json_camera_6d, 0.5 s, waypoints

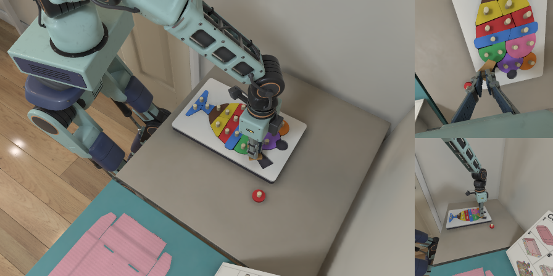R 127 31 918, 4 53 84, 53 -73 43, 10. Base. Camera 1634, 0 -52 -86
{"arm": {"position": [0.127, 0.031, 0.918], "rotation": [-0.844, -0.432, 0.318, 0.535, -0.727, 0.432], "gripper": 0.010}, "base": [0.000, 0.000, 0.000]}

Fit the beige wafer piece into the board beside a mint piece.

{"arm": {"position": [0.159, 0.042, 0.930], "rotation": [-0.982, -0.123, 0.141, 0.179, -0.844, 0.506], "gripper": 0.000}, "base": [0.000, 0.000, 0.000]}
